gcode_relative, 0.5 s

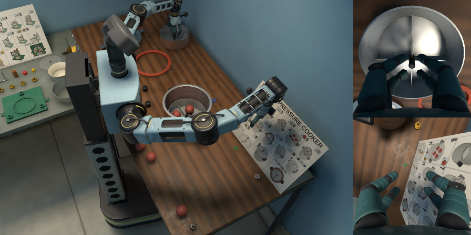R 584 -209 232, -11 17 -98, 85 53 0, 53, tips 19 -34 131, 19 35 131, -19 34 131, -19 -34 131. L 421 669 62, -1 0 -100, 23 -97 0, 19, tips 19 17 131, 19 -18 131, -19 -17 131, -19 18 131. Base. Camera 85 -952 1282, 13 61 -78, 98 -21 0

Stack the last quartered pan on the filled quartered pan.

T1 G91 G1 X0.0 Y0.0 Z0.0 A0.0 B0.0 C0.0 S52.7
T2 G91 G1 X0.0 Y-0.2 Z-22.0
